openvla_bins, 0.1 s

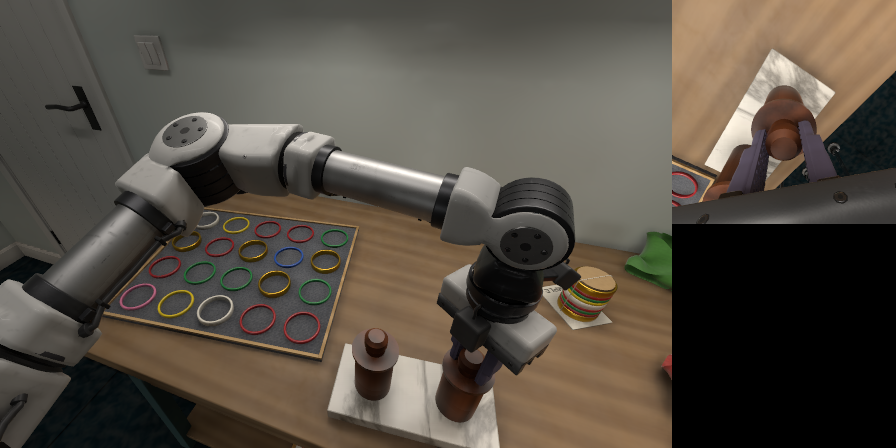R 175 178 428, 2 80 60, 53 50 -68, 31. Base. Camera 538, -2 -80 -60

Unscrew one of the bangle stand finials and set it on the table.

128 128 128 127 94 102 49 128 128 128
